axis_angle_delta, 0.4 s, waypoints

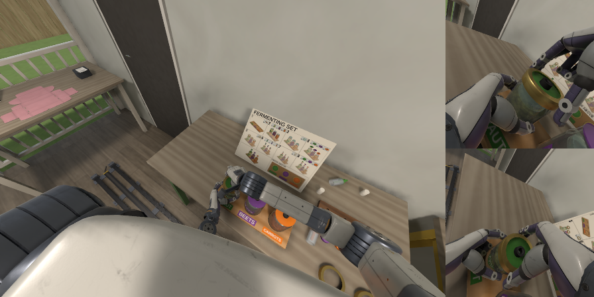R 406 83 132, 0 0 -100, 76 65 0, 96, tips 15 -11 123, 24 104 125, 6 105 125, -10 40 65, -22 39 59. L 400 90 63, 75 -57 -34, -61 -80 0, 78, tips 15 0 125, 24 -93 126, 6 -93 125, -10 -43 56, -22 -42 51. Base. Head 20 52. Camera 120 26 769, 57 21 -79, 35 -94 0

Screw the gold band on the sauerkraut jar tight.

right position: 0.1 0.0 0.1; rotation: 0.01 -0.01 1.00 45.9; thumb: 0.0 -0.1 0.0; index: 0.0 0.1 0.0; middle: 0.0 0.1 0.0; ring: 0.0 0.0 0.0; little: 0.1 0.0 0.0
left position: 0.0 0.0 0.0; rotation: -0.89 0.42 0.19 0.1; gripper: 6.3; thumb: 0.2 -3.3 -0.2; index: -0.1 1.6 0.1; middle: 0.0 1.7 -0.2; ring: 0.0 0.0 0.0; little: 0.0 0.0 0.0
base: 0.0 0.0 0.0
